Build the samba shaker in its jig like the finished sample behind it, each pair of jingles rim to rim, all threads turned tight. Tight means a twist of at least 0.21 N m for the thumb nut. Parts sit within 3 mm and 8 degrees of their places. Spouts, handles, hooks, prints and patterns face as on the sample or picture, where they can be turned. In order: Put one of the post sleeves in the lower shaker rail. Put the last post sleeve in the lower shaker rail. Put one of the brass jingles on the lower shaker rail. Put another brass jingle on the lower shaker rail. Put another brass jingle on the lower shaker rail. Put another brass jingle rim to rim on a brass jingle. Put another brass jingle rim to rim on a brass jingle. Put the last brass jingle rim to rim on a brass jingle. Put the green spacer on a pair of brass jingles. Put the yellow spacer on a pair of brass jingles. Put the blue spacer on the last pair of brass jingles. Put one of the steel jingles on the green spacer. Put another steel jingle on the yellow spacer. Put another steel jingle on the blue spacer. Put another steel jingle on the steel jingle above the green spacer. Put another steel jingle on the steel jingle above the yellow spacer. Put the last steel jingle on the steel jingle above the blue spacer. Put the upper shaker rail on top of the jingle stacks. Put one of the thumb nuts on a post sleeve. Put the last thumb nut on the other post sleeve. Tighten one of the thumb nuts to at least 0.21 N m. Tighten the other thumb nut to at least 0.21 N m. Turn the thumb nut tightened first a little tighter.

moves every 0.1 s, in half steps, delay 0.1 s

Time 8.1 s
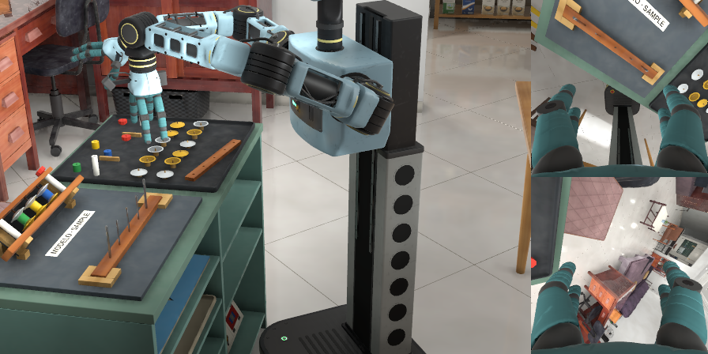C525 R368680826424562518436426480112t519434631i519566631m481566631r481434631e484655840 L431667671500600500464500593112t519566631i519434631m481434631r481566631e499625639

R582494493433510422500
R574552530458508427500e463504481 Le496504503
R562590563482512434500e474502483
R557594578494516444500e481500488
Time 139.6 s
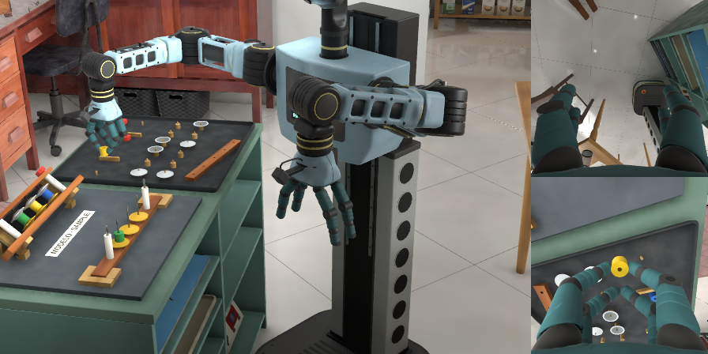C525 R391710744499600501410499544016t519484631i519517631m481510628r481492628e445659798 L517667556500600500433500574112t519566631i519434631m481434631r481566631e578634598

R555470342500488498500r500497501e439476415
R553470342498488498500t500504499i500493498r500499501e438472400
R555472342498488498500t500506498i500490496m500498499r500502499e445470395
R555474340498488498500t500508498i500488496m500495499r500505498
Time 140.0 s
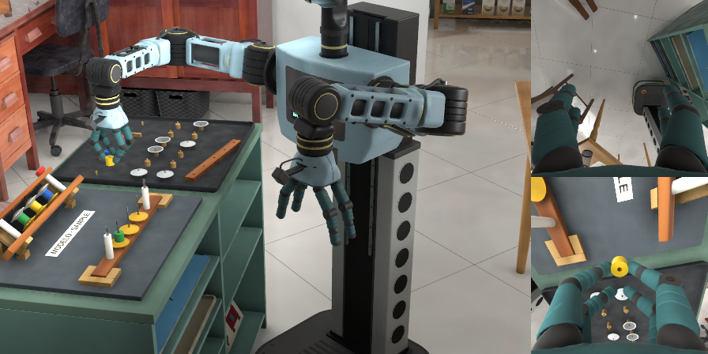C525 R400705717500600501407499538016t519484631i519517631m481513629r481489629e435655785 L517667556500600500433500574112t519566631i519434631m481434631r481566631e578634598

R555478342498488500500
R553486344498488500500
R551492353498488500500t500506498i500490497m500500501r500500501
R548500365498488498500t500504498i500492497m500503501r500497501
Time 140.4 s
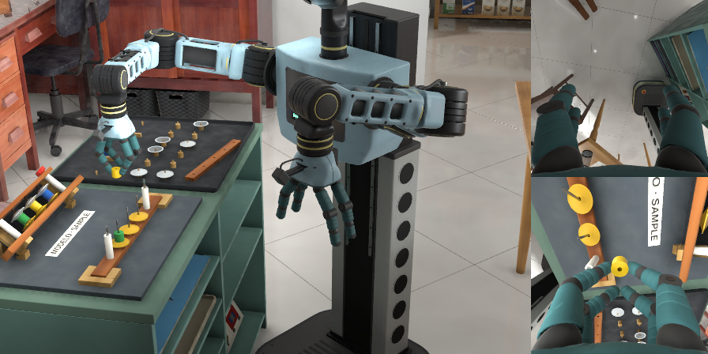C525 R408702691500600501405499531016t519485631i519517631m481509628r481493627e428651765 L517667556500600500433500574112t519566631i519434631m481434631r481566631e578634598

R540508388498488498500t500503499i500494498m500505501r500495502
R531520412498488498500i500495498m500506501
R520528441498490500500t500502500i500496499r500495502
R512530467498492500500t500504499i500495499m500502501r500498501e502508469
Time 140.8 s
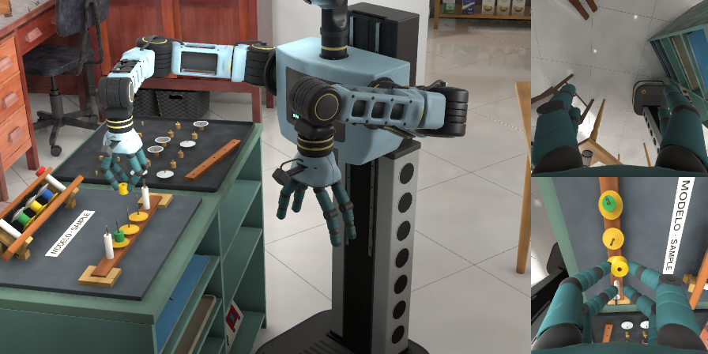C525 R415703671500600501403500525016t519484631i519517631m481512629r481490629e426650746 L518667556500600500433500574112t519566631i519434631m481434631r481566631e578634598

R506526489t500505499i500492498m500498500r500501500e501502485
Rt500505498e501498494
Ri500493497m500498499
Rt500503499i500494498m500501500r500499500
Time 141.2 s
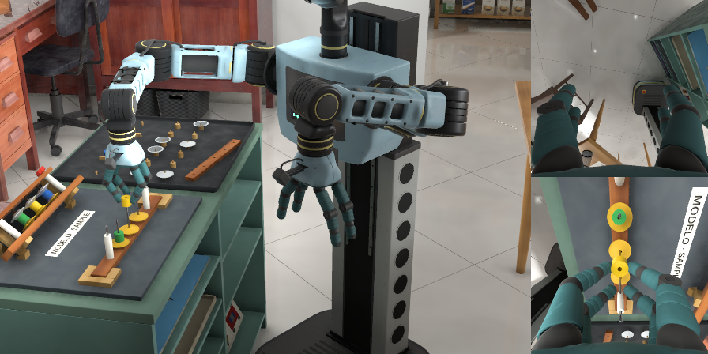C525 R417707666500600501402500521016t519484631i519517631m481513630r481488630e426651742 L518667556500600500433500574112t519566631i519434631m481434631r481566631e578634598

Ri500495498m500503500r500498500
Rt500502500i500496499m500503501
Rt500503499i500495498
Rt500505499i500493498m500498500r500501500
